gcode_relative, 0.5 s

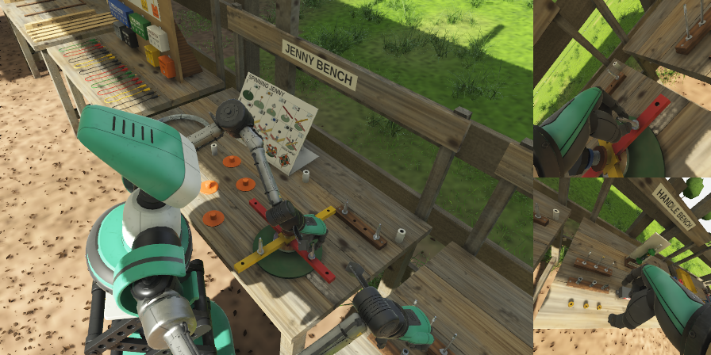R 556 -442 283, 0 0 -100, 100 9 0, 42, tips 15 7 125, 15 86 125, 6 43 74, -10 41 65, -21 39 59. L 506 -63 129, 3 5 -100, -98 -17 -4, 1, tips 18 -33 124, 19 -54 126, 6 -45 63, -10 -43 55, -22 -42 50. Base. Camera 199 -746 1081, 17 72 -67, 97 -22 0

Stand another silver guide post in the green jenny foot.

T1 G91 G1 X0.0 Y0.0 Z0.0 A0.0 B0.0 C0.0 S41.7
T2 G91 G1 X0.2 Y-0.3 Z-4.7 A0.0 B0.0 C0.0 S0.0
